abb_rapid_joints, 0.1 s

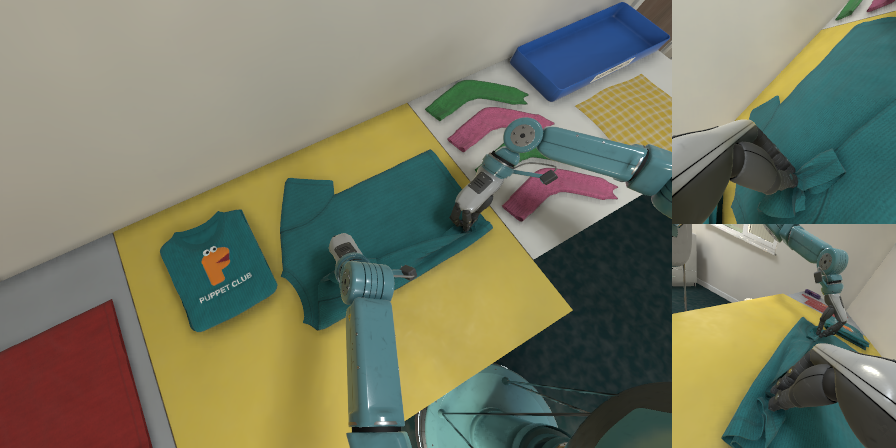R joints 70 34 -69 53 111 -75 -63, 538 -207 28, -28 10 -95, 24 97 3, 0, tips 15 38 127, 22 53 126, 3 50 127. L joints 80 12 -85 54 58 -51 31, 660 67 29, -8 2 -100, -94 32 8, 0, tips 14 -38 125, 17 -51 125, 5 -48 125. Torso joints 269. Base. Camera 540 216 722, 28 -26 -92, -68 -73 0
T_ROB_R: MoveAbsJ [70.5,33.7,-68.9,53.3,111.4,-75.3,-63.2], vmax, fine, tool0;
T_ROB_R: g_MoveTo 0.0;
T_ROB_R: Set_thumb [15.5,38.4,126.6];
T_ROB_R: Set_index [22.0,52.6,126.3];
T_ROB_R: Set_middle [3.0,49.6,126.7];
T_ROB_L: MoveAbsJ [79.5,11.7,-84.5,53.6,57.6,-50.6,30.7], vmax, fine, tool0;
T_ROB_L: g_MoveTo 0.0;
T_ROB_L: Set_thumb [13.6,-38.5,125.3];
T_ROB_L: Set_index [17.5,-50.6,125.4];
T_ROB_L: Set_middle [4.8,-48.3,125.2];
Set_torso [268.5];
Set_base [0.0,0.0,0.0];

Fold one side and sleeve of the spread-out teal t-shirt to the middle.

T_ROB_R: MoveAbsJ [69.6,35.2,-68.8,56.5,111.3,-74.5,-61.8], vmax, fine, tool0;
T_ROB_R: Set_thumb [15.6,56.2,121.4];
T_ROB_R: Set_index [19.8,40.6,122.3];
T_ROB_R: Set_middle [4.5,44.2,123.5];
T_ROB_L: MoveAbsJ [79.6,11.7,-84.5,53.4,58.0,-51.0,30.3], vmax, fine, tool0;
T_ROB_L: Set_thumb [17.8,-62.4,115.6];
T_ROB_L: Set_index [19.3,-34.9,119.1];
T_ROB_L: Set_middle [5.1,-42.2,121.7];
